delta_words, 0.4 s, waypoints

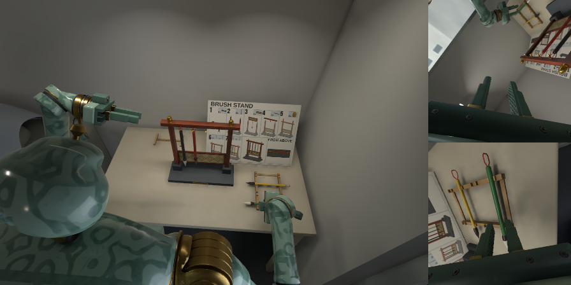R 224 834 412, 4 86 51, -5 51 -86, 21. L -219 434 484, 97 25 1, -13 42 90, 33. Base. Camera 893, 1 74 67, 100 -2 0

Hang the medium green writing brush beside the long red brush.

R right 1 down 36 away 18 tipleft 1 L right 0 tipaway 0 B500500500
